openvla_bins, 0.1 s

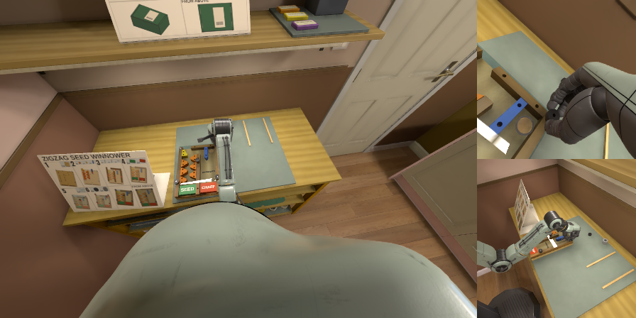R -130 -96 896, -2 54 84, -32 -80 51, 15, tips 20 36 148, 31 71 150, 8 71 150, -13 51 68. Base. Head -20 57. Camera 781, 0 -55 -84

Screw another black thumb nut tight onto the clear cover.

128 129 129 128 128 128 1 128 128 128 128 128 128 128 128 128 128 128 128 128 128 128 128 128
